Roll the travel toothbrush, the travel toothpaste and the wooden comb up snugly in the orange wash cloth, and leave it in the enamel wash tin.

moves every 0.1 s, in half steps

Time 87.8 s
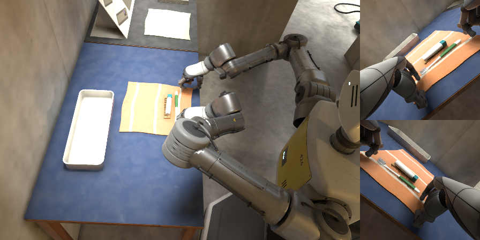C553 R532741474493600500401493491016t516528623i517574624m507547580r489544571e644693504 L530741420493600500599507489017t516473623i518426624m507453580r489456571e519655347

R502524495 L502524499
R501518497 L503518497
R502510499 L501508497
hold
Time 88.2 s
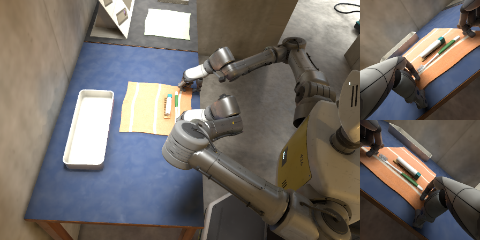C553 R532744474493600500401493491015t516529622i517574624m507547580r489544571e645696504 L530744420493600500599507489017t516473623i518426624m507453580r489456571e519658347

R501498497
R501498497t500499500
Rt500503500i500497500 Lt500497500i500503500
Rt501505500i501495500 Lt501494500i501505500
Li501505500
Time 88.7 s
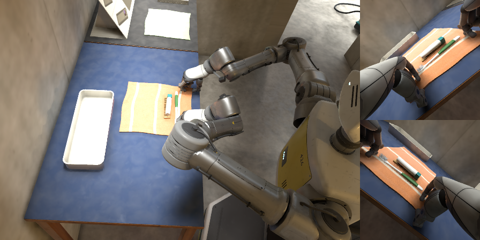C553 R532744473493600500401493491012t516531622i518571624m507547580r489544571e645696504 L530744420493600500599507489011t516469623i518430624m507453580r489456571e519658347

Rt501505500i501495500 Lt501494500i501506500
Rt501505500i500495500 Lt501494500i500505500
Rt501505500i500495500 Lt501494500i500505500
Rt501505500i500495500 Lt501494500i500506500
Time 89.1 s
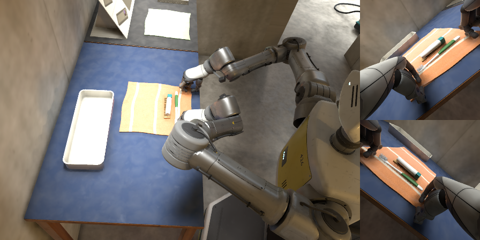C553 R532744473493600500401493491004t517536623i518566624m507547580r489544571e645696504 L530744420493600500599507489002t517463623i518435624m507453580r489456571e519658347

Rt501505500i501495500 Lt501494500i501506500
Rt501505500i501494500 Lt501494500i501506500
Rt501505500i501494500 Lt501495500i501506500
Rt501506500i501493499 Lt501494500i501506499
